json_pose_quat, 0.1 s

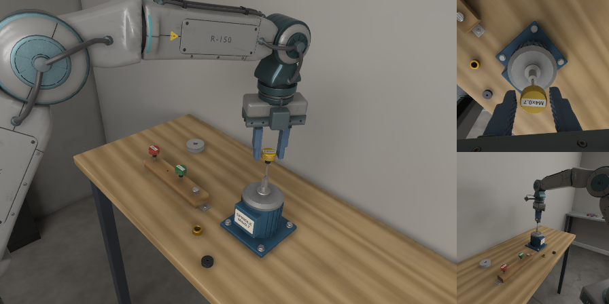R 287 -499 1073, 0 -2 -100, 0 -100 2, 38. Base. Camera -243 -315 1437, 82 -16 -55, -15 -99 5
{"arm": {"position": [0.287, -0.499, 1.073], "rotation": [0.008, 1.000, 0.000, 0.002], "gripper": 0.038}, "base": [0.000, 0.000, 0.000]}

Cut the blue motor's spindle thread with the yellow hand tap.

{"arm": {"position": [0.287, -0.498, 1.073], "rotation": [0.009, 0.967, -0.254, 0.004]}}
